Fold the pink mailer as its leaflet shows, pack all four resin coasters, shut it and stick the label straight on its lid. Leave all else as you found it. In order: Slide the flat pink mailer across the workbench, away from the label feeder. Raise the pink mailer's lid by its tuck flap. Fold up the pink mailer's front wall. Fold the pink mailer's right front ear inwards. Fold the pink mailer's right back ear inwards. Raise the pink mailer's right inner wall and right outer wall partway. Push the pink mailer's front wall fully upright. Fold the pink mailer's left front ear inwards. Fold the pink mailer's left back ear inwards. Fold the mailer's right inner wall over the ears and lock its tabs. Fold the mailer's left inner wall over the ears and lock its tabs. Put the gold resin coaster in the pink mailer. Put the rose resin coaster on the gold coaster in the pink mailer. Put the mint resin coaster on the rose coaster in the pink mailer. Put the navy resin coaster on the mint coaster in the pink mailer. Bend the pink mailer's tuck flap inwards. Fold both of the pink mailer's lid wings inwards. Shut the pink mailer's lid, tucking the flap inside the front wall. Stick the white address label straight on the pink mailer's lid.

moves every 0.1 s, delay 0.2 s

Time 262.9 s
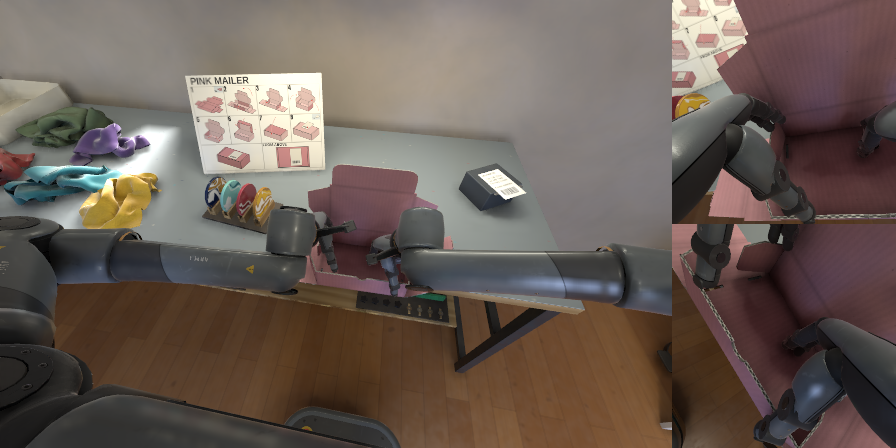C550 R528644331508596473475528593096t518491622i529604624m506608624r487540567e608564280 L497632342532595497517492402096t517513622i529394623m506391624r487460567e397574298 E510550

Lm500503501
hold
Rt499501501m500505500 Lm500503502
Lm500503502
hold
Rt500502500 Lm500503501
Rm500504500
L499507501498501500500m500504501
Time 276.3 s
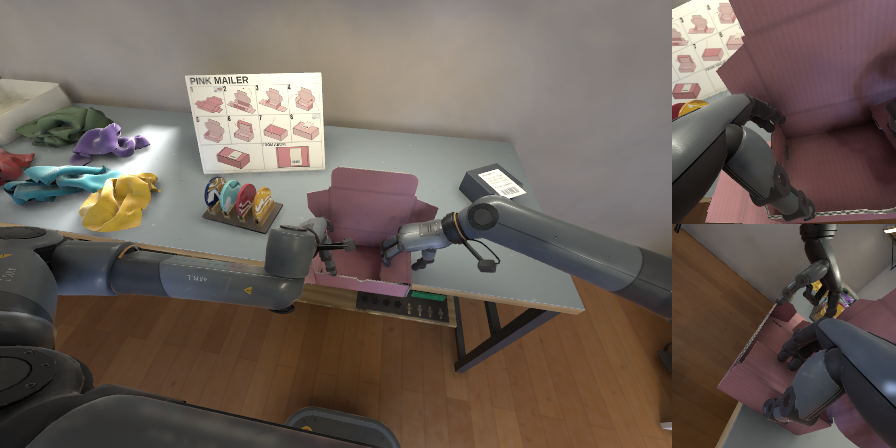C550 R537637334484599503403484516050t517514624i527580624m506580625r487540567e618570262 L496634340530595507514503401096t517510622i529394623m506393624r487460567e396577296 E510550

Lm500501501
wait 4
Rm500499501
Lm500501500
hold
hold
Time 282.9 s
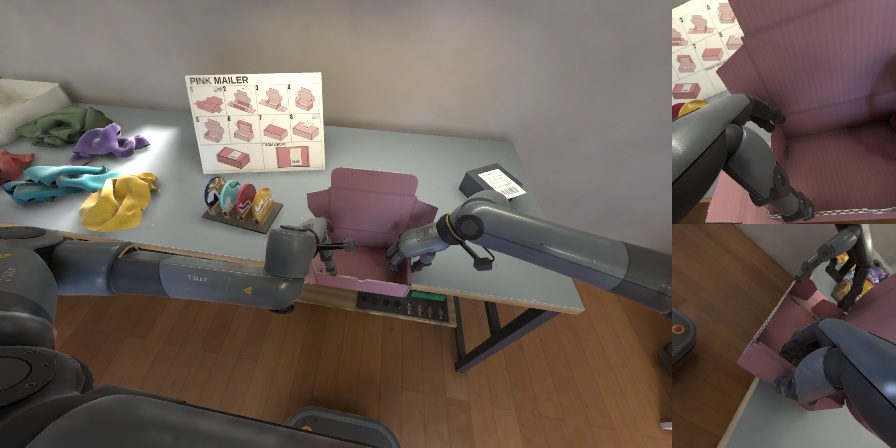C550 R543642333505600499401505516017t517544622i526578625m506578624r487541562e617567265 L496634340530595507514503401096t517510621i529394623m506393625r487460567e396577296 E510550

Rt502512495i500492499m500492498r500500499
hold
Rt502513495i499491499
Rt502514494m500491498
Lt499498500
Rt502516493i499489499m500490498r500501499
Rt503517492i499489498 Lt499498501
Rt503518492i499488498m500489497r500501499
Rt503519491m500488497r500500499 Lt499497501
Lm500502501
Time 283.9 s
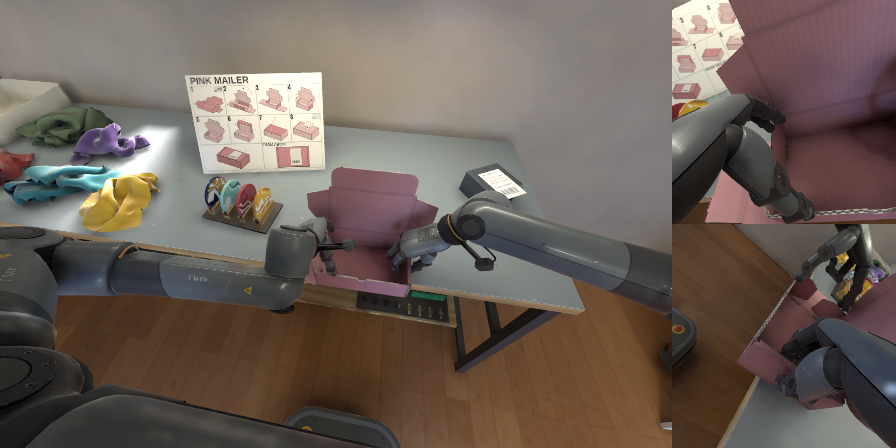C550 R543642333505600499401505516015t516546622i526577625m506577624r487542560e617567265 L496634340530595507514503401096t517511621i529394623m506393625r487460567e397577296 E510550

Rt503521490i499487498m500488497r500500499
hold
Rt504523489i499486497m500487496r500500499
hold
Rt504524488i499484497m500485496
Rt505525487r500501499
hold
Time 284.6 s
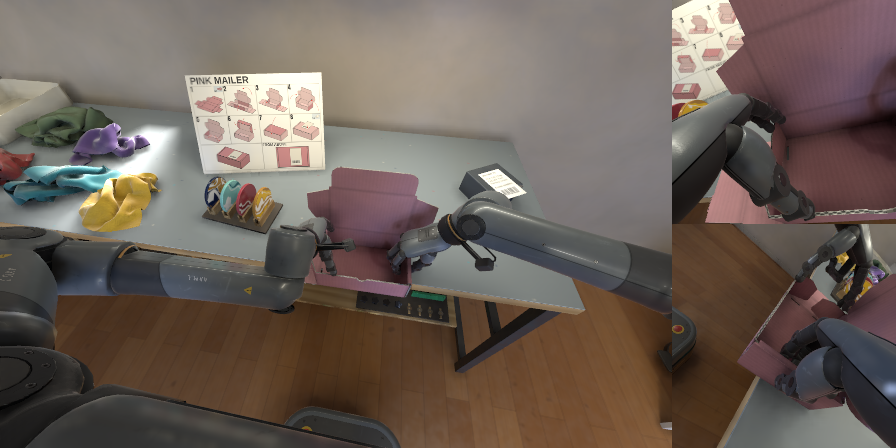C550 R544642333505600499401505516014t516546622i526576624m506576624r487542558e617567265 L496634340530595507514503401096t517511622i529394623m506393625r487460567e397577296 E510550

hold
hold
hold
hold
hold
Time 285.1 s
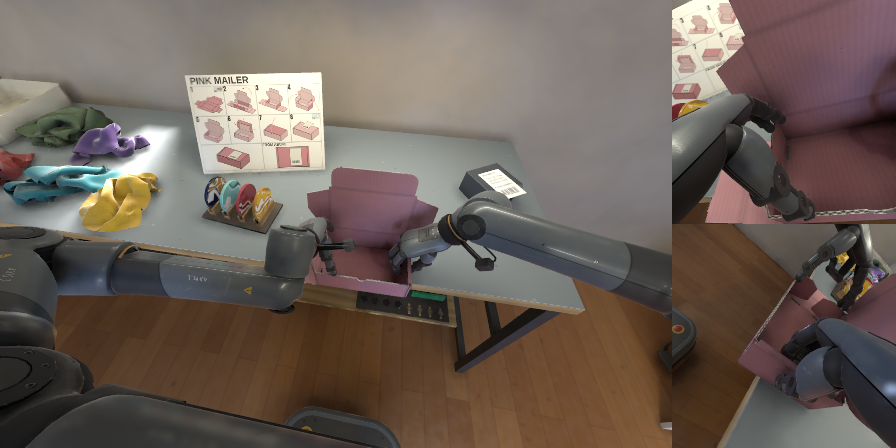C550 R544642333505600499401505516011t516547622i526575624m506575624r486543557e617567265 L496634340530595507514503401096t517510622i529394623m506393625r487460567e396577296 E510550

Rt504525487i499486496m500487496
Lm500501501
Rt505524488i499489497
Rm500490497
R499500501
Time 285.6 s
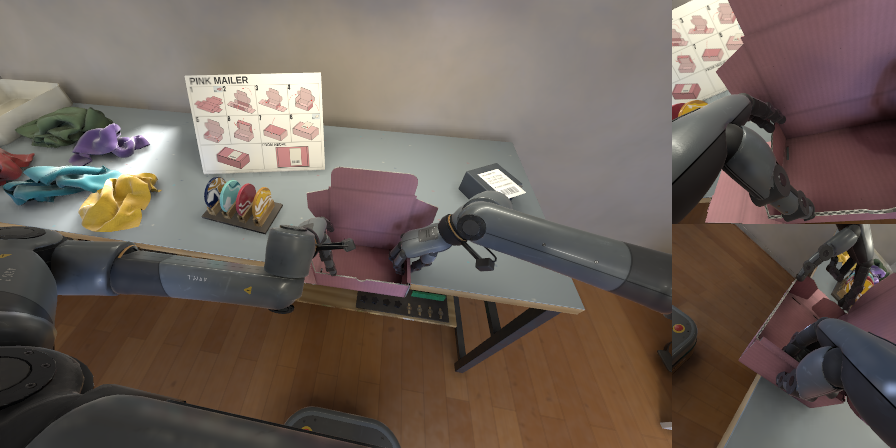C550 R544642333505600499401506516004t516549621i526570623m506570623r486543557e617567265 L496634340530595507514503401096t517510622i529394623m506393625r487460567e396577296 E510550

hold
R500500501i499488497
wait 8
Lm500502501
hold
hold
hold
hold
hold
hold
hold
R502502501501500506500t504522488 Lt500498500
R505504501502500511500t503516493i500491498m500492498r500500499
R504507501501500508500t503512495i500493498m500494498
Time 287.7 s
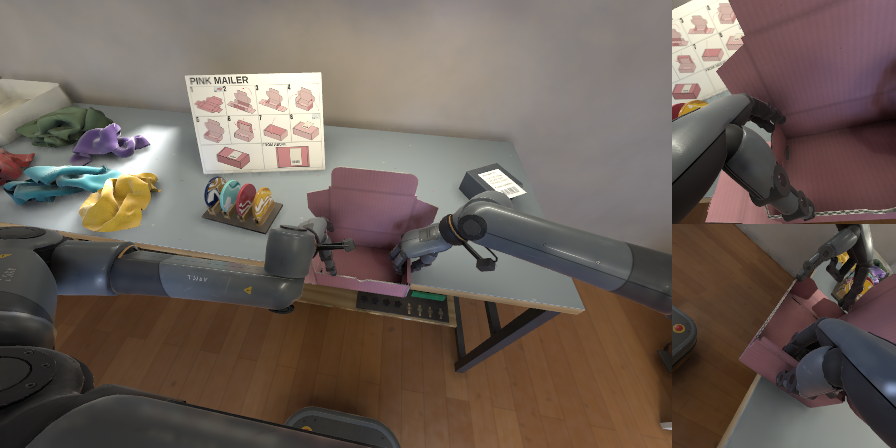C550 R544642333504600500401504516004t516550621i526570624m506570623r486543557e617567265 L496634340530595507514503401096t517510622i529394623m506393625r487460567e396577296 E510550

R503510501t502508497i500494499m500496499
R503514501t502506498i500495499m500497499
R503518501t501506498i500497499
R503520501t502509496i500498500m500498499
R504521500t502509496i500499500 Lm500504500
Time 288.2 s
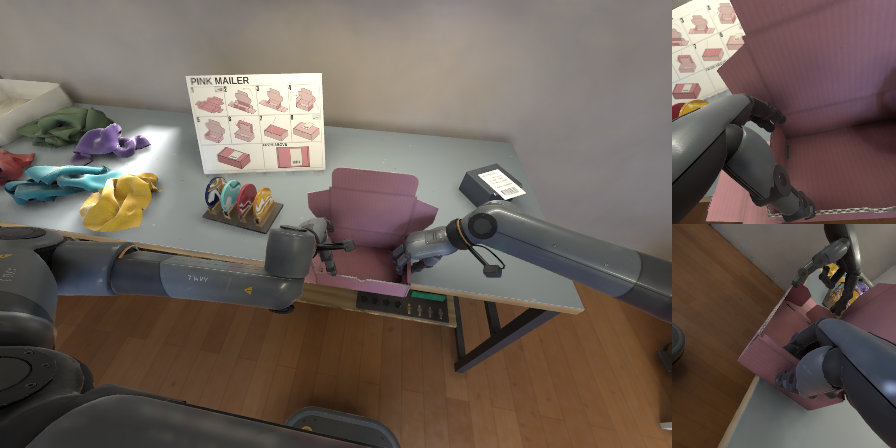C550 R545643334494600503401494515005t517549622i526570624m506571624r486543557e619569262 L496634341530595507514503401096t518510621i529394623m506392625r487460567e397577297 E510550

R504521500t501509496 Lt498498500
Rt501508497m500499500
hold
Rt501507497i500499500
hold
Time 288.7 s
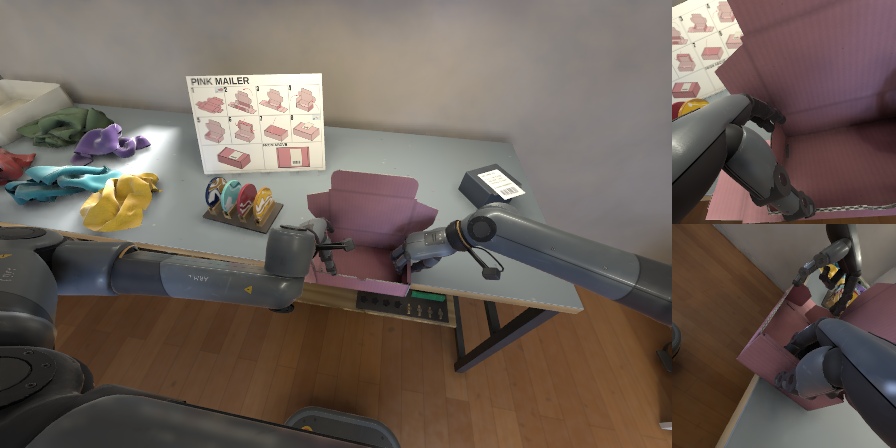C550 R544644335494600506401493514006t517548622i526570624m506570623r486543557e619570262 L496634341531595507514503401096t518509621i529394623m506393624r487460567e397577297 E510550

Lt497499500m500504501
Ri500500499m500500499
Ri500500499 Lm500504502
Ri500500501
Ri500500501m500500501
R504522500 Lm500503501
R504523500
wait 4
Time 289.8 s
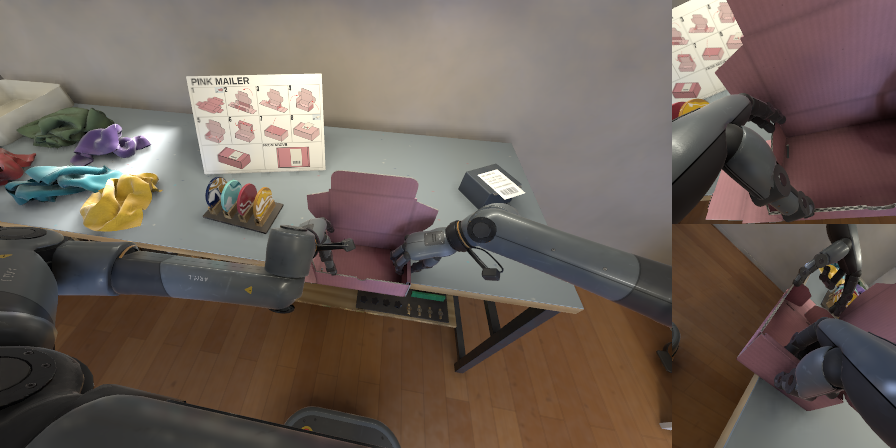C550 R544644335494600507401493514007t517547622i526571624m506571624r486543556e619570262 L496634341531595507514503401096t518509621i529394623m506393625r487460567e397577297 E510550

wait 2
Lm500502500
hold
R504521500t501507498 Lt497499500
R503517500t500497500i500501500m500501500r500499502
R502511501t500482502i500503500m500503500r500496505 L500504503
R501506502t500474501i500504500m500504500r500499507e497498507 L498491500
R500502502t500476501r500499507 L495478498
R500502502m500502501r500500506 L489472498500500500500t500503501m500499500
R500501500r500500505 L485476497t502504501e486477493
R499496499r500500505 L487483497t502504500e489479494
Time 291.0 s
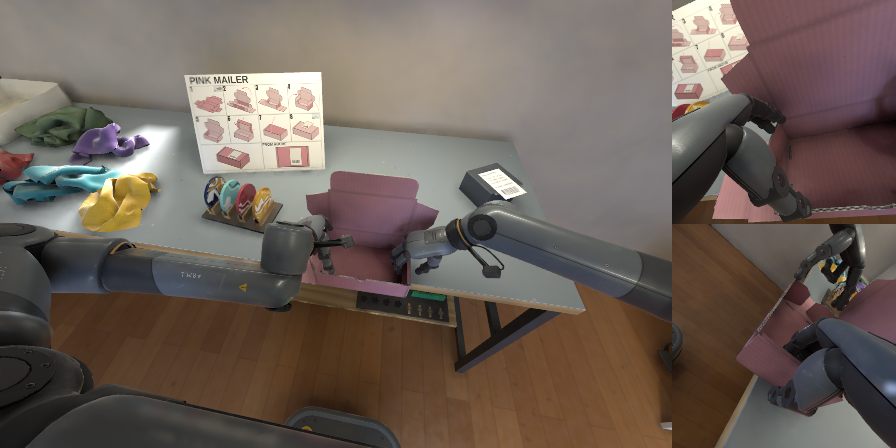C551 R544643333494600503401494515033t517525624i526574624m506574624r487540562e618569261 L495629339530595506514502401096t515508621i529394623m506395625r487460567e395574295 E510550

R498490499r500501505 L492489498m500499500e492486495
R499487500r500500501 L494492499e494492495
R499487500r500500499 L498493498500501500500e496518488
R498485500r500500498 L497493497e499546476
R497477500 L494496499e500539478
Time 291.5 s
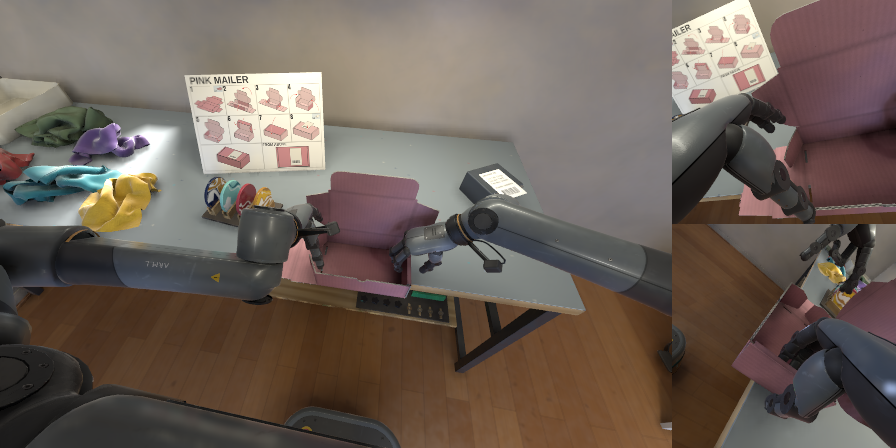C551 R543639333495600501401495516039t517519624i526575624m506575625r487540569e619567262 L489620338530595506514502401096t517513622i529394623m506393625r487460567e389565291 E510550

R496472499 L495499500500499500500e500516490
R497481500
hold
hold
hold
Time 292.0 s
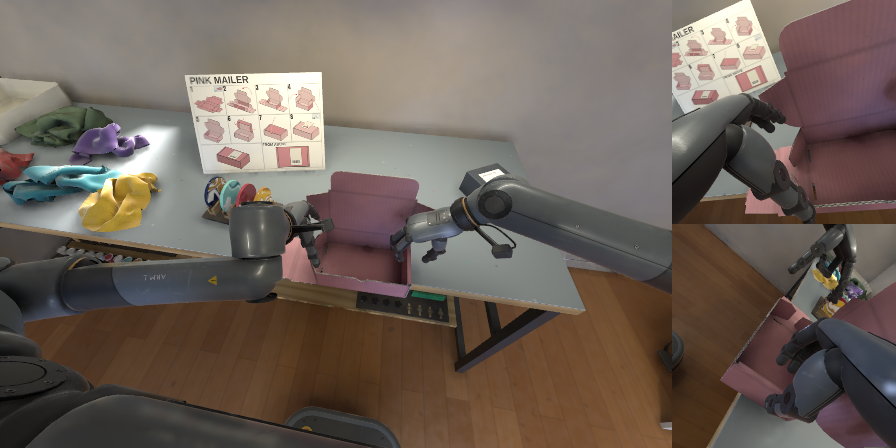C551 R542628333495600501401495516039t517519624i526575624m506575625r487540567e620562262 L487618337530595506514502401096t517513622i529394623m506393625r487460567e389579284 E510550

R500500500
hold
R500500499
R500499499
hold
hold
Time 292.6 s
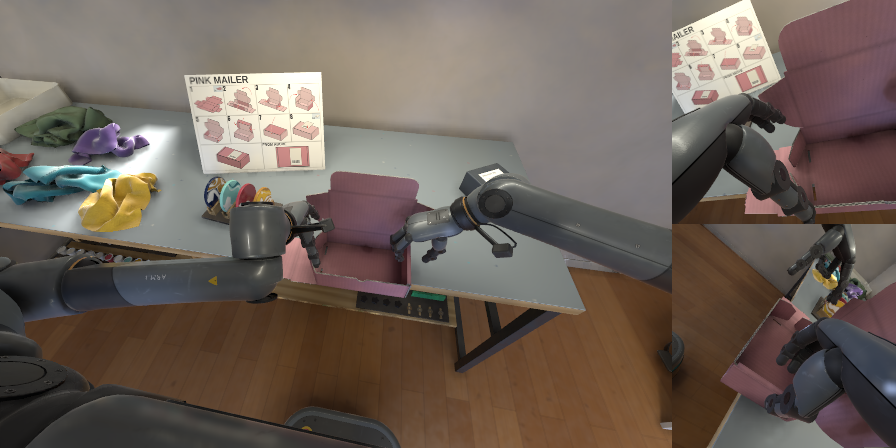C551 R542628333495600501401495516039t517519624i526575624m506575625r487540567e620562261 L487618337530595506514502401096t517513622i529394623m506393625r487460567e389579284 E510550

hold
Rt500499500i500502501
Rt499493501i501509502m500504501r500499503
Rt499482501i502517502m500514501r501499521
Rt500475499i502525499m500522501r499523547
Rt501476497m500523500r496558549
Rt501484497i501513497m500519498r495560531
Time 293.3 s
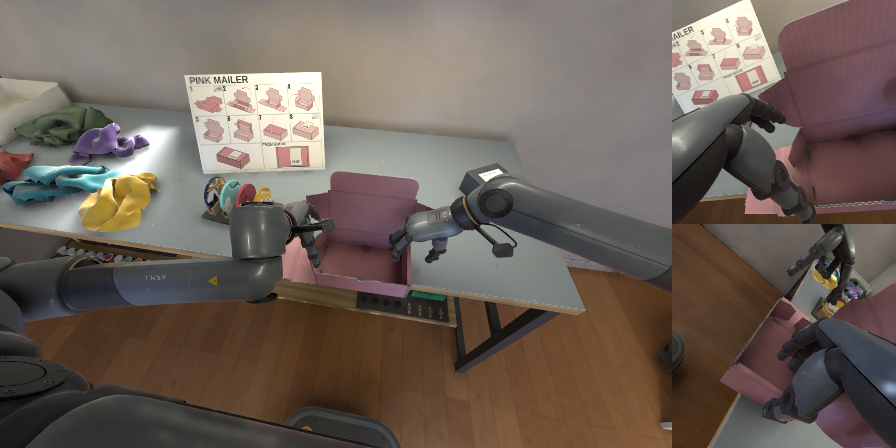C551 R542628333495600501401495516062t516507625i527588627m506584626r487538581e620562261 L487618337530595506514502401096t517513622i529394623m506393625r487460567e389579284 E510550

Rt500492498
Rr498519498
Rr499510498
hold
hold
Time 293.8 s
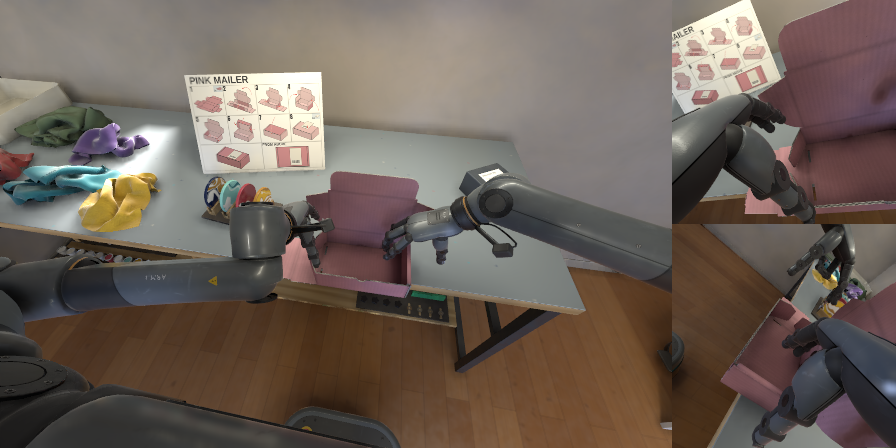C551 R542628333495600501401495516096t517487622i529606624m506607624r482603622e620562261 L487618337530595506514502401096t517513622i529394623m506393625r487460567e389579284 E510550

hold
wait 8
Le503511495
L501500500e507526489
L501501499e511535484
L501500499500501500500e514538482
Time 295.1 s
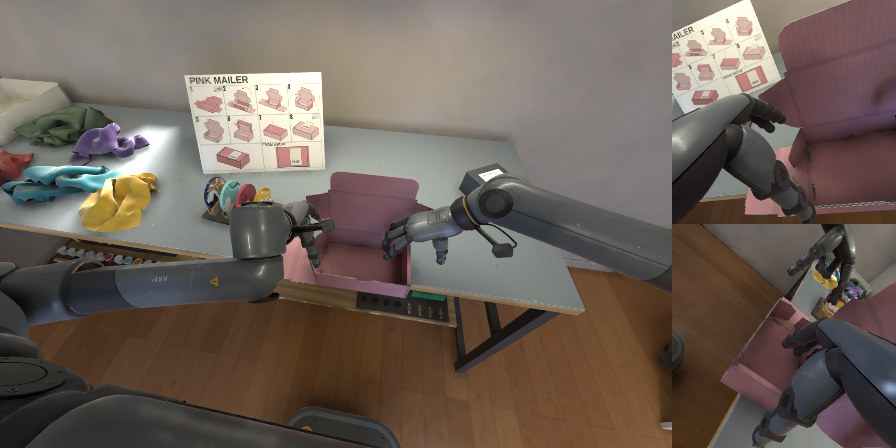C551 R542628333495600501401495516096t517487622i529606624m506607624r482607621e620562261 L487618337530595506514502401096t517513622i529394623m506393625r487460567e389581283 E510550

L502500499e517538481
Le521536480
L501500500e523535479
Le524531481
hold
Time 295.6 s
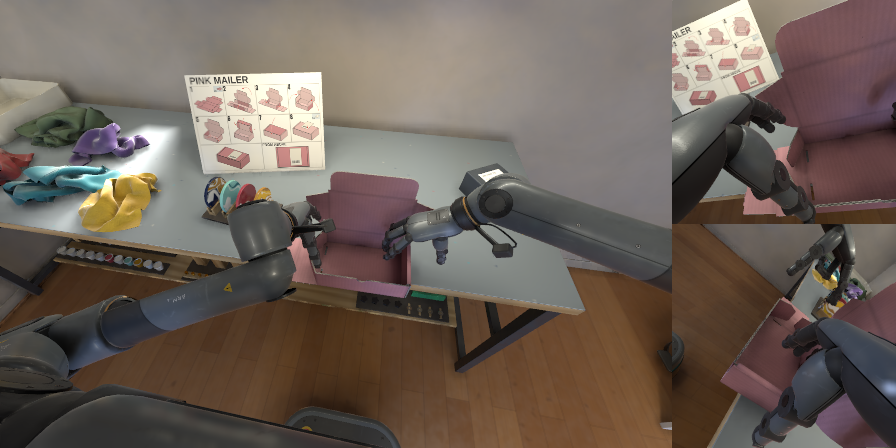C551 R542628333495600501401495516096t517487622i529606624m506607624r482607621e620562261 L487619337530595506514502401096t517513622i529394623m506393625r487460567e397600274 E510550

hold
hold
hold
hold
hold
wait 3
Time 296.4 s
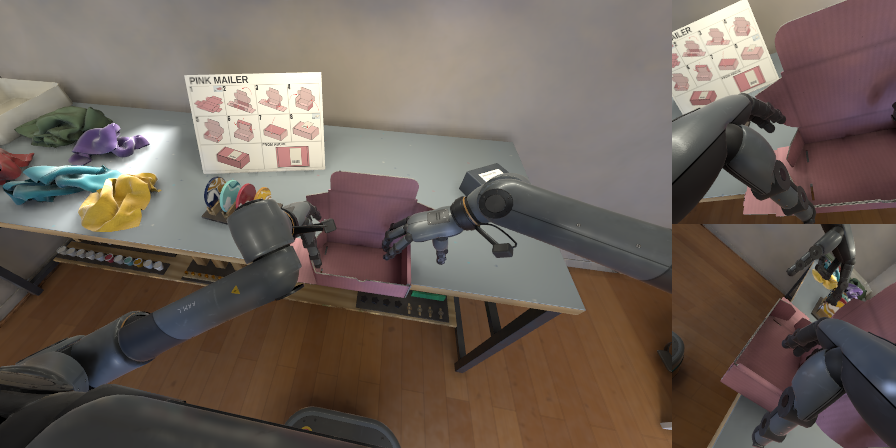C551 R542628333495600501401495516096t517487622i529606624m506607624r482607621e620562261 L487618337530595506514502401096t517513622i529394623m506393625r487460567e403608269 E510550

R491499501t500511502i500495501m500494500r500495500 L493502502501506500500t500494502i499510502m500505500
R482498502t500517502i499490501m500489500r501489500 L484505505502512499500t500489502i498516502m500510500
R471497504t500517501i499489501m500487500r501488500 L474508508504519499500t500487501i499515501m500511500
R463497506500500501500t500512500i499488500m500488500r501488500 L467509510506524499500t500488500i499511500m500511500
R461497507t500511500i499489500m500488500r501488500 L465510510506526499500t500490500i499511500m500511500
R461496507t500507500i499489500m500488500r501488500e483504523 L465510510506526499500t500489500i500505500m500511500
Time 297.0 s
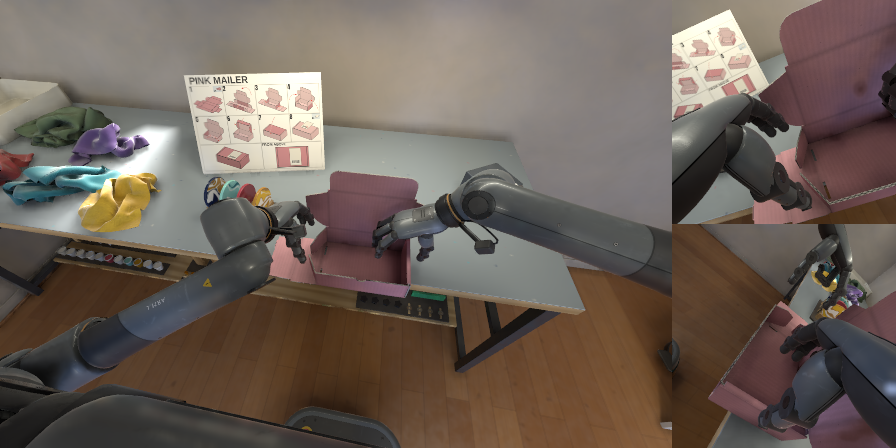C551 R533627334495600501401495516074t517504624i528594625m506595624r483595621e617564265 L479621340531595504492507401077t517501624i528410625m506404625r487460567e394602263 E510550

R461496506t500507500i500499500m500499500r500495500e482503523 L464509509506526499500t500494500i500504500m500511500
R462496506501500501500t501516498i500496500m500499500r500497500e481506521 L465510508507526498500t500496500i500503500m500505500
R464497506t500501500i500496500m500496500r500496500e481506519 L470515506506524498500t500497500m500504500e484450508
R466497506500500501500i500496500m500495500e480504518 L475520505506522499500t500501500i500500499m500501500e494470512
R466497505500500501500t499494501i500500499m500499500e479504518 L484528501506523499500t500492500i500504500m500506499r500500499
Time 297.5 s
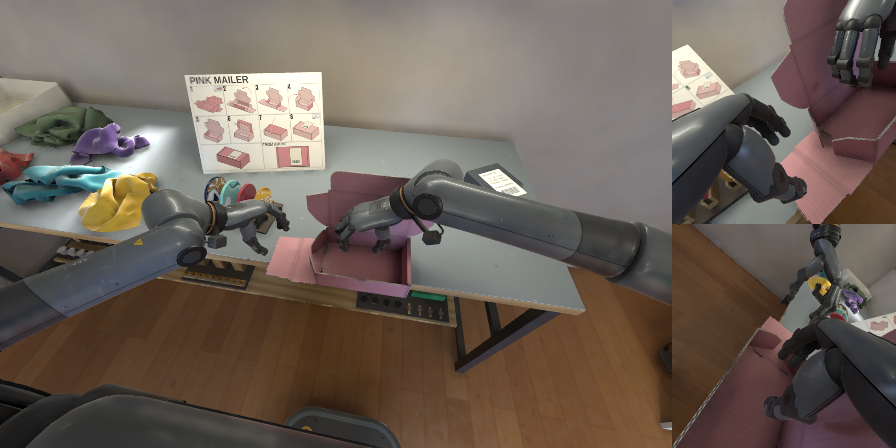C551 R512625338494600501401494516048t517520623i527584625m506586624r484584621e608567278 L461627344534594499446519418055t517490624i527419625m506418625r487460567e377576256 E510550

R464497506t500497500i500499500m500498500e477504518 L494535497506525499500t500498500i500501500m500501500r500499500
R463500506e474505518 L500535494505524499500t500493499i500504500m500504499r500500499
R464506506500500501500t500499500e473507516 L502528494504519499500t500501500i500499500m500498500r500500501
R473518504e478511510 L502520496503511500500
R486530502501500501500e486517502 L502515497
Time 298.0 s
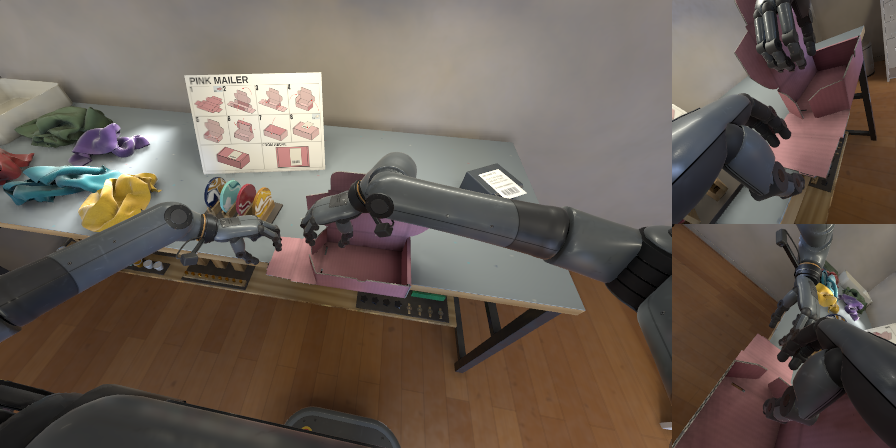C551 R492625341493600501401493515050t517514624i527580625m506580624r484580621e595570288 L455644344534594495418527449045t517484623i526422625m506422624r487459566e379579260 E510550

R496532500501500501500e493516498 L501513499
R500526500e496512497 L501513500500501500500
R501524500e497510497 L500509500
R502527500 L499506499
R509522498
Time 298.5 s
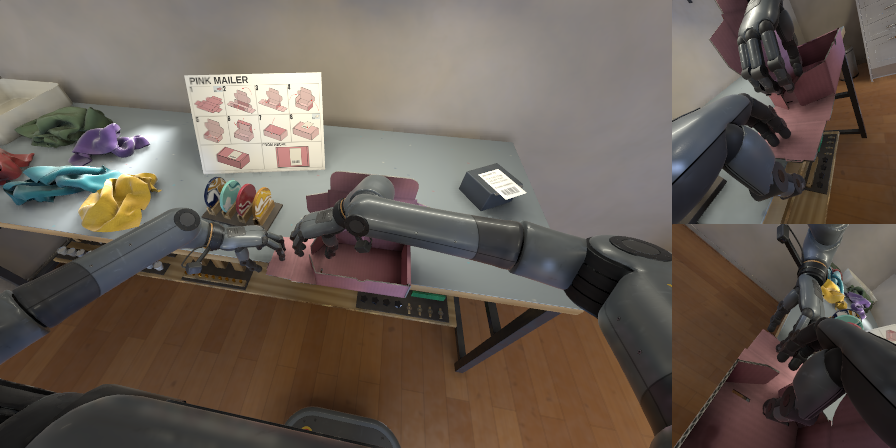C551 R486639342492600501402492515050t517514624i527580625m506580624r484580621e587577291 L456651343534594495415529456049t517486624i527420625m506421624r487460567e382586262 E510550

R518511498
R523503498 Lm500500502
R524501497
R524501496 Lm500500502
R524501497
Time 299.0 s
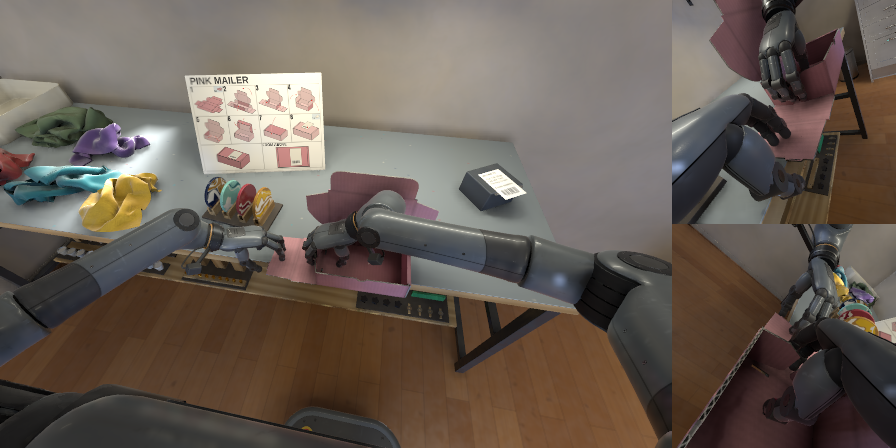C551 R494646341492600501402491515050t517514624i527580625m506580624r484580621e590580287 L455651343535594495415529456049t517486624i527420625m506420624r487460567e383586262 E510550

R519506498499500499500 Lm500500502
R510512499499500497500
R503512500i500498499 L499504499499504494500
R501510501499500498500 L498502499500511481500
L502499498502515472500
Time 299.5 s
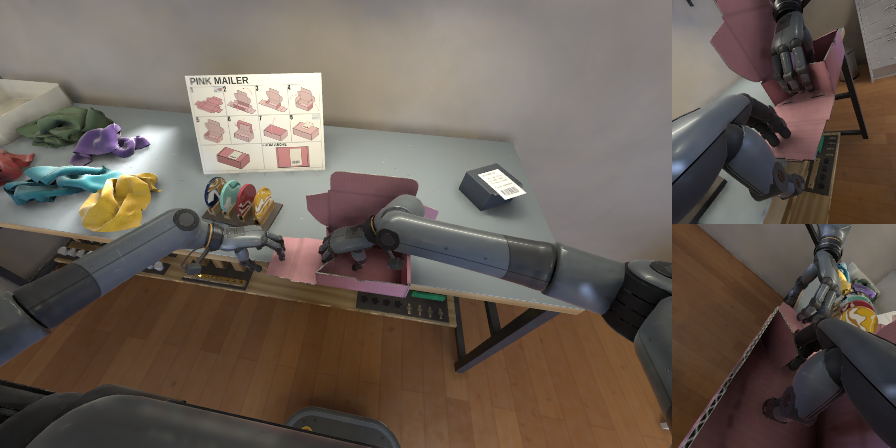C550 R502648340494600501401494515050t517514624i527581625m506580624r484581621e597579284 L455651344536593496415530457049t517486624i527420625m506420625r487460567e382586262 E510550

Rt499499500i500499500 L508497498505515470500
L515497497504510478500m500500499
L521496497501504490500
Rt498499500 L518486498m500500499
L510471501e490490498
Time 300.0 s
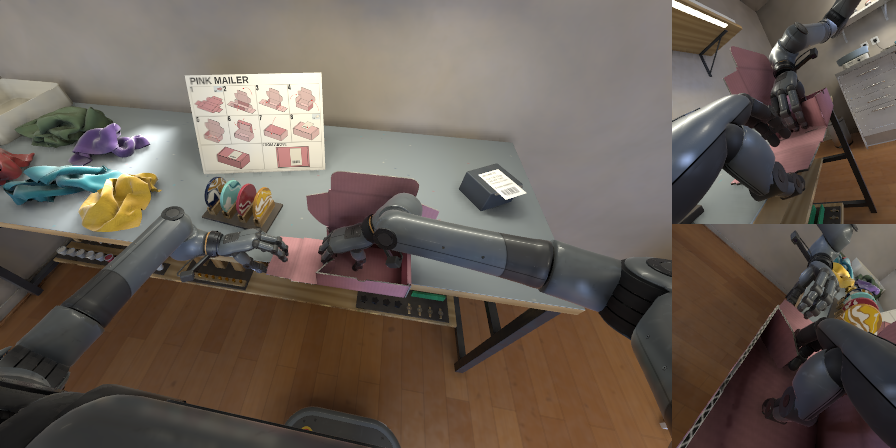C551 R503648340496600500401496516049t518514623i527580624m506580624r484580621e596579284 L460650341570571489429566477050t517486624i527420625m506420625r487460567e395602264 E510550

L509462504e487485501
Rt497499501i500499501 L514459506
L522460506
L529463504t500499499
R502509500 L534471500
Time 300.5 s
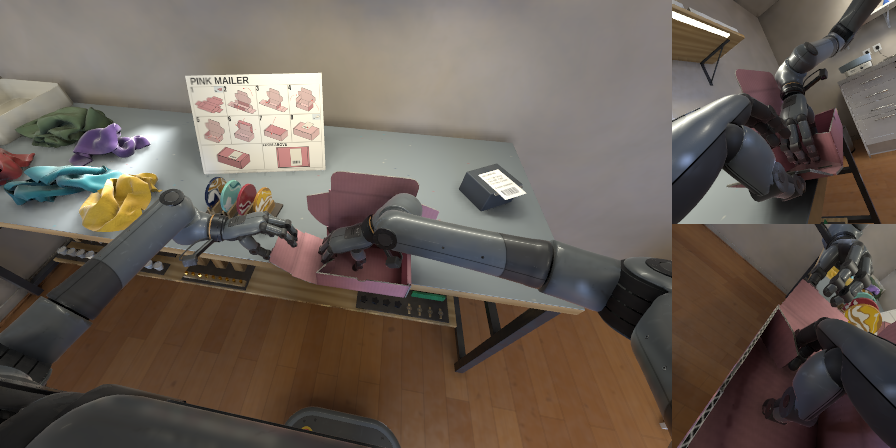C550 R503648340496600500401496516050t518514623i527580625m506580624r484580621e596579284 L468632342570571489429566477051t517488624i527420625m506420625r487460567e391598265 E510550

L539477496t500498499e500496509
Rt497499500 L540485495500500500500e502497510
R502509500r500499500 L539492495t500497500e505501511
Ri500500499 L531498496
Rt497499500 L518501498
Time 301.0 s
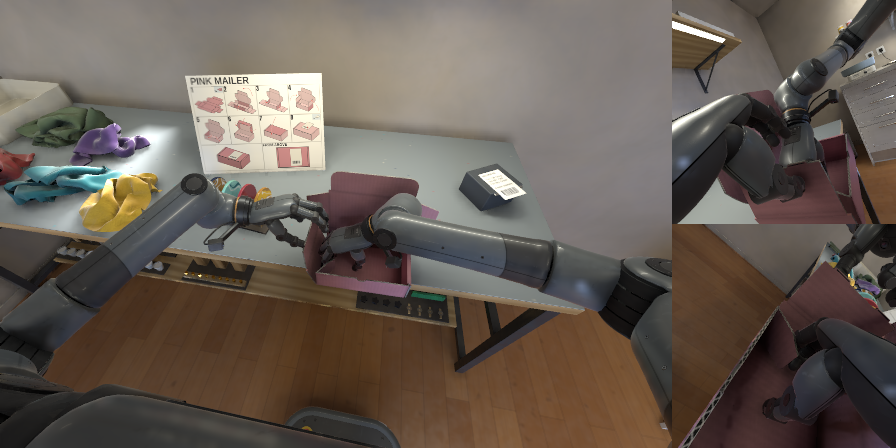C550 R503648340496600500401496516049t517514624i526579625m506580624r484581621e596579284 L488619341570571489429566477051t517488623i527420625m506420625r487460567e391596269 E510550

L497501502
L475501505t501496501
Rt497497500m500502500 L461506508
Rm500501500r500498499 L457513509
R499503501 L461519509e497499493
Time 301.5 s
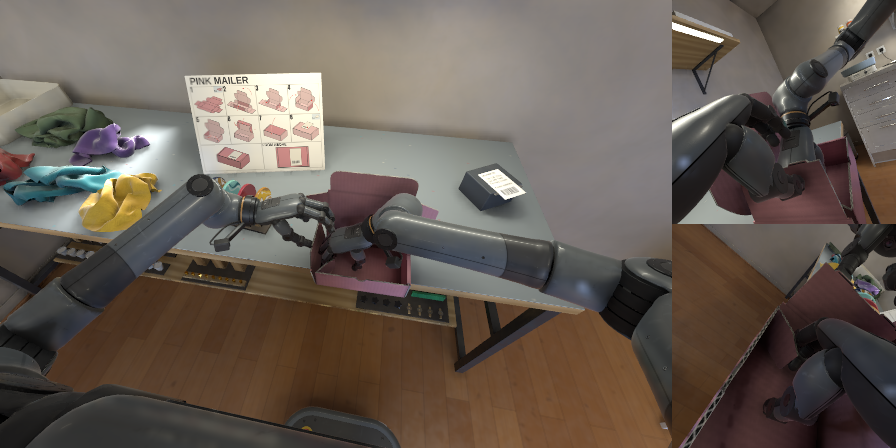C550 R503648340496600500401496516049t517514624i527580624m506580624r484580621e596579284 L487618341570571489429566477049t517486624i527420625m506420625r487460567e391596270 E510550

R494493502 L466522508
R492478503e501489504 L472519507502503502500t500501500
R495463501t501501500r500501501e506482504 L477512505505506504500t500502500
R507461498t502501500e513481498 L481506505508508506500
R522468495e521484489 L482505505508509507500
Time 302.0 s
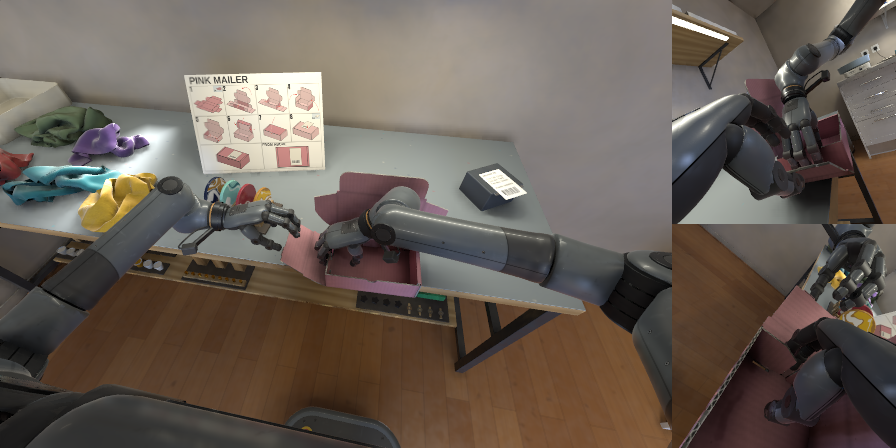C551 R500642340495600500401495516051t514512624i527580624m506580624r485579620e596577284 L468628344568572489427566480048t517485624i527420625m506420625r487460567e390596266 E510550

R534481494e525486483 L483505505508509507500
R540493494t501501500e526488479 L483505505508509506500
R542499494500500500500 L482505505508509506500
R543500493 L482505505508509506500
R532500494 L487504504506507505500
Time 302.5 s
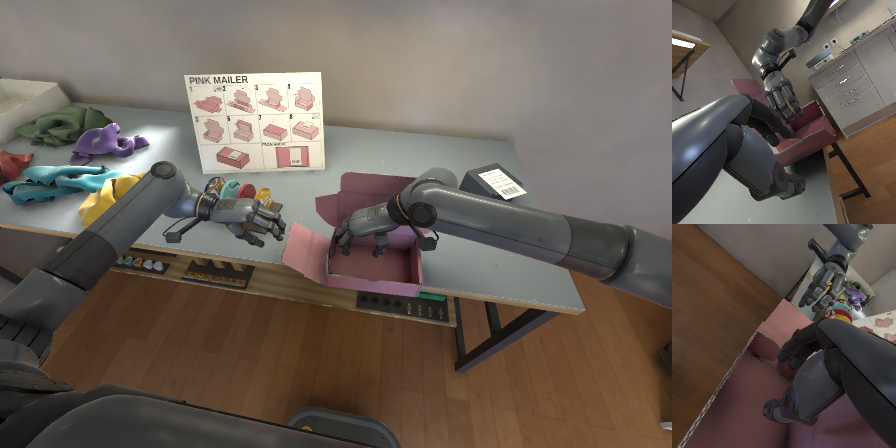C551 R515630337495600501401495516050t516513624i527580624m506580624r484580621e607568278 L458631347558581490419558503050t517486624i527420625m506420625r487460567e390593272 E510550

R514500497
L499500500
R499500501
hold
hold
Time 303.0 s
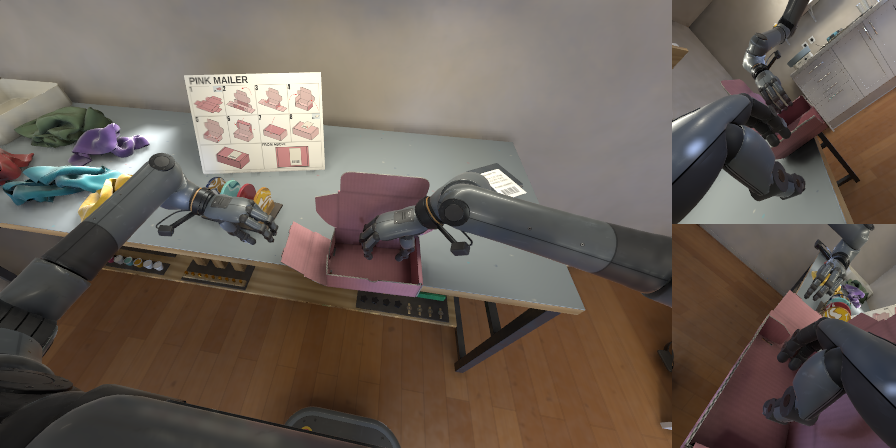C551 R526630335495600501401495516050t517513624i527580624m506580624r484580621e614566271 L453633348552585491416553513050t517486624i527420625m506420625r487460567e391592275 E510550

hold
L501499499
L501499498
hold
hold
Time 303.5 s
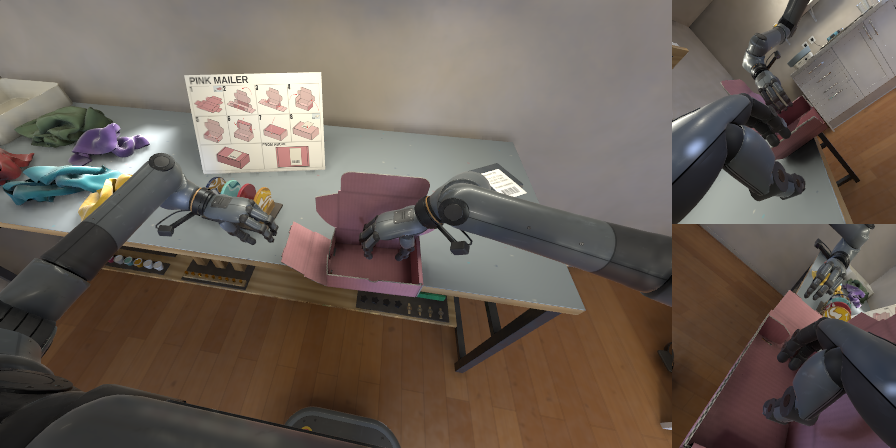C551 R526630336495600501401495516050t517513624i527580624m506580624r484580621e614566271 L453632348552585491416553513050t517486624i527420625m506420625r487460567e391591275 E510550

hold
R505514500500499500500 L506518496500498497500
R510527500 L512533493500497495500
R512532500500498500500 L509525494
R511530500 L503508499500499499500
R507525499500499500500
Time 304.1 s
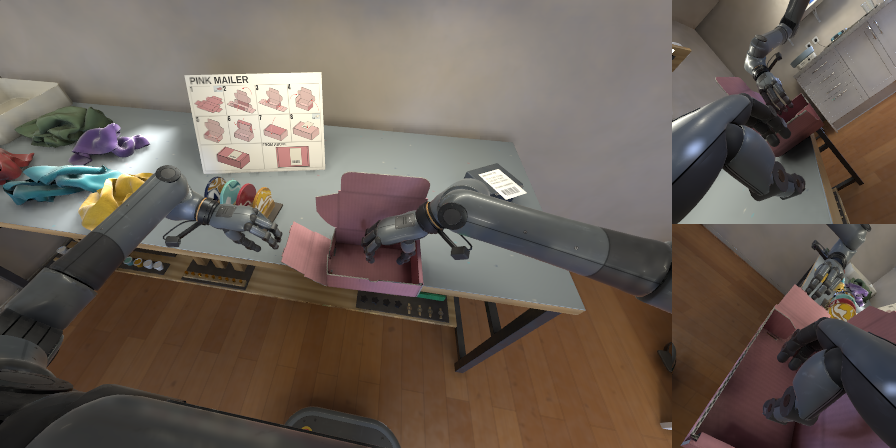C551 R528636336495600501401495515050t517513624i527580624m506580624r484580621e613568270 L456639346556583492418556511050t517486624i527420625m506420625r487460567e393595273 E510550

R502518499
R500515499
R500513500 L501499500
R501510500e498501502 L509496499500500502500
L518494498500500503500
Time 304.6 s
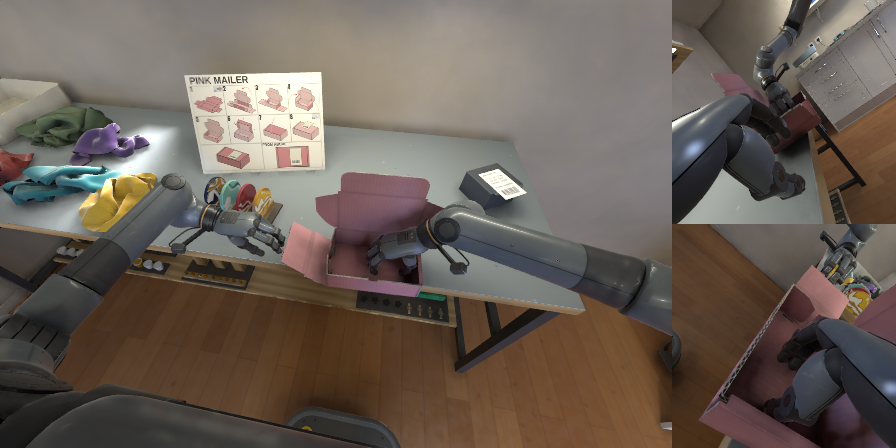C551 R531648336495600501401495513050t517513624i527580624m506580624r484580621e612574270 L457641346557582493419557510050t517486624i527420625m506420625r487460567e393597273 E510550

L521491499500500499500e499499501
L523490498499501495500
Rt499502500 L525490498499501496500
L526490498m500499500
R501509499t498502500 L525490497m500499500
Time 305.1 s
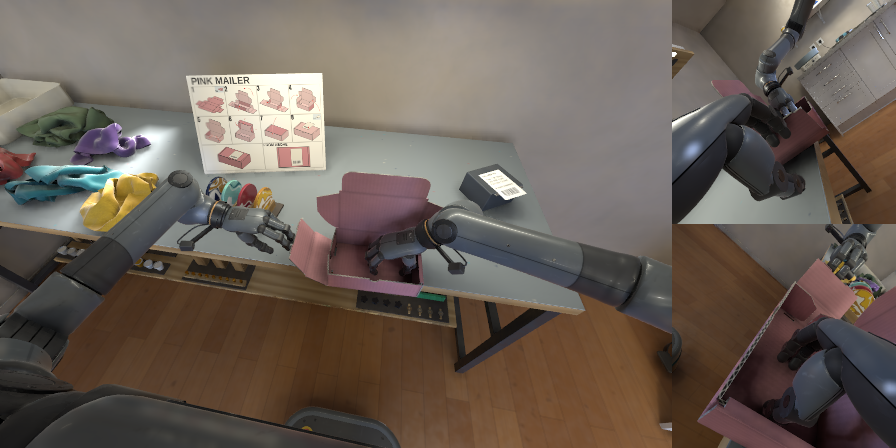C550 R531648336497600501401496513051t518512623i527580624m506580624r484580621e612573271 L465636345559581493420559511049t517486624i527420625m506421624r487460567e394596274 E510550

L526493497
L531498497499500499500
Rt498502501 L537502497
L538503497500500501500m500499500e509504508
L536503496501500504500e506500510
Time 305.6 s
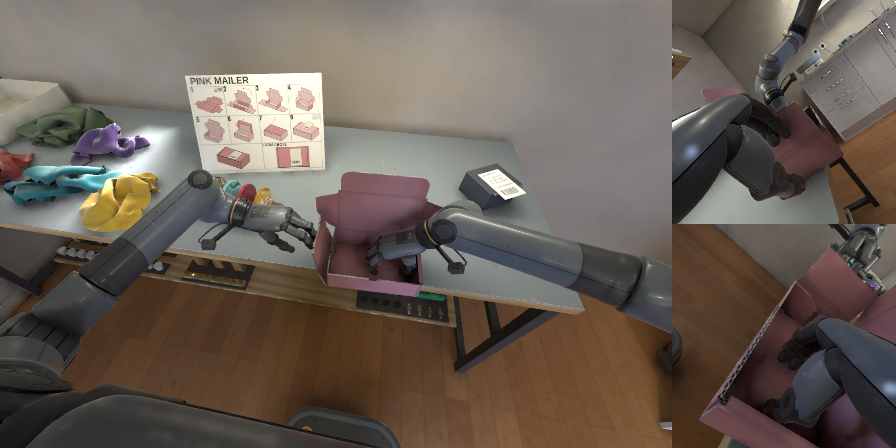C550 R531648336497600501401497513050t517513623i527580624m506580624r484580621e612573271 L479632343560580492421561511050t517486624i527420625m506420625r487460567e396599275 E510550

L531507497502499511500
L528511498502499518500i500497500
Rt498503500 L521511499503500522500i500497501
L514509500503500523500i500498500
L508507501503499521500i500499500m500499501
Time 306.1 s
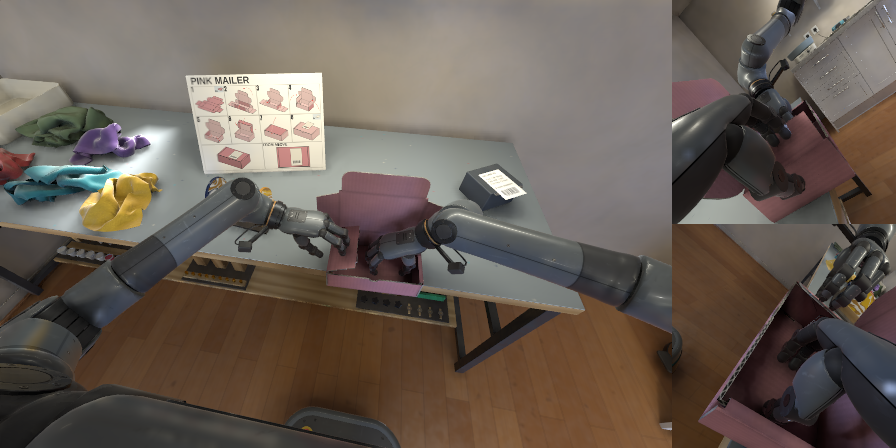C550 R531648336497600501401497513051t517513624i527580624m506580624r484580621e612573271 L497635341548588494413548511049t517486624i526421625m506420624r487460567e400598282 E510550

L505505501503499518500i500501500
L503503501502500511500
L501502502
hold
hold
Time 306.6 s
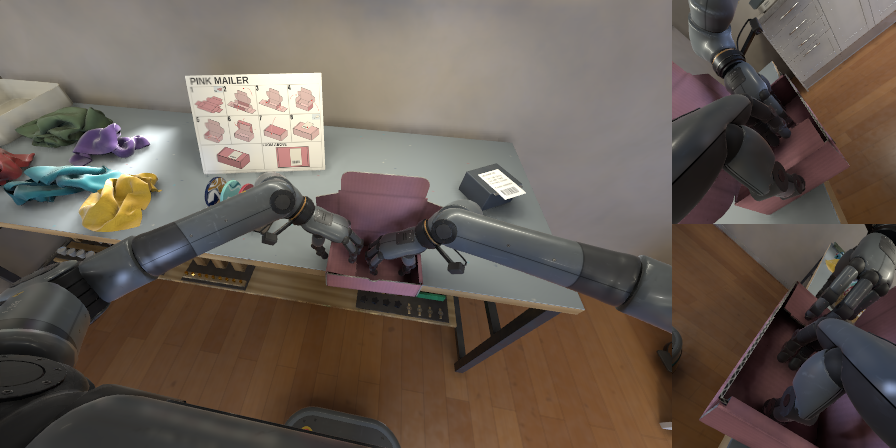C550 R531648336497600501401497513050t517514624i527580624m506580624r484580621e612573271 L501638340516599498402516513050t517486624i527420625m506419625r487460567e402592291 E510550

L499504502500500503500t500495500i500505500m500505500
L498506503500500506500
L498506503501500507500i499506500m500506500
L498506503501500506500t500495499i499506499m500506499
L497505503501500506500t500495499i500501499m500501499
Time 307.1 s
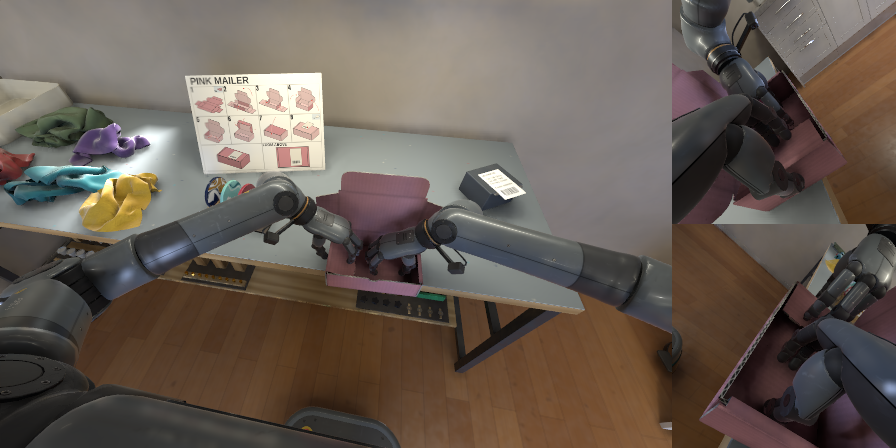C550 R531648336497600501401497513050t517513624i527580624m506580624r484580621e612573271 L500639340512599499402512513045t517483624i526423625m506420625r487460567e403591292 E510550

L497505502500500506500t500496500
L498505502500500506500t500497500i500499500m500499500
Rt498502499 L499505502501500506500t500497500i500499500
L498505502501500505500t500496500
L498504502500500504500
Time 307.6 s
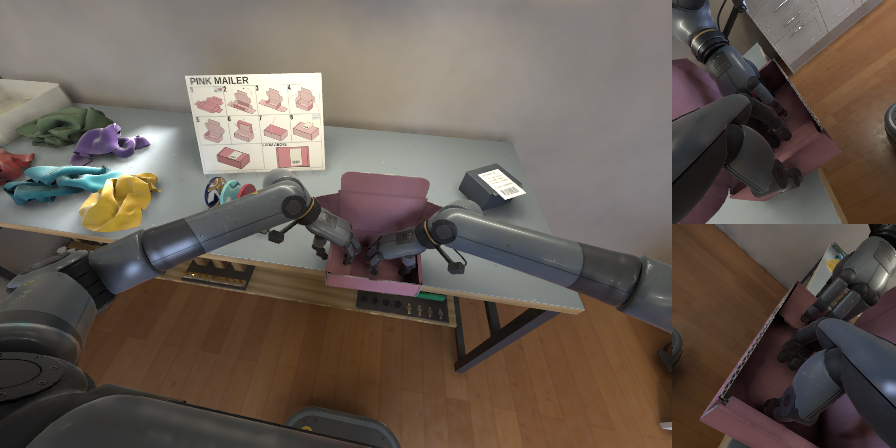C550 R531648336497600501401497513050t517514624i527580624m506580624r484580621e612573271 L499641341501600500401501513038t517477624i526424624m506422624r487460567e404590295 E510550

Rt498502500 L498503502t500497500
L498502501t500497500
Rt498502501 L497502501t500497500
L497502502i500500501
Lt500498500
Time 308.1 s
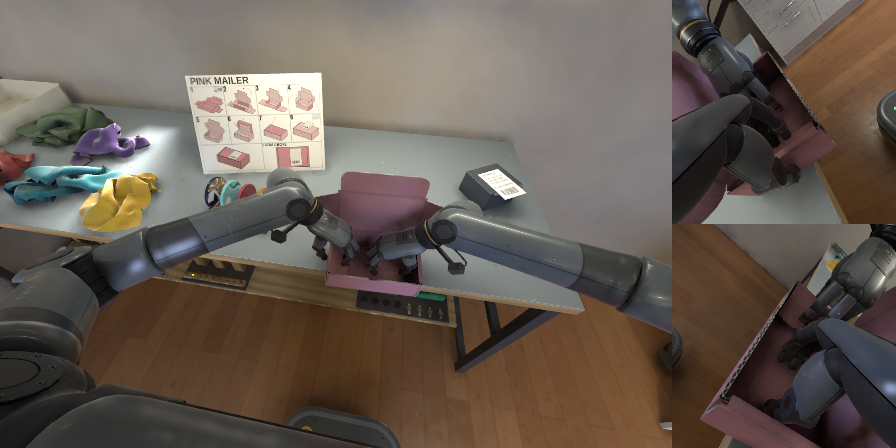C550 R531648336497600501401497513050t517513623i527580624m506580624r484580621e612573271 L498642341495600501401495513034t517473624i526423624m506421625r487460567e405589296 E510550

L498502502t500497500i500501500
L498502502i500501500
L498501502t500497500
Lt499497500i500501500
Lm500501500
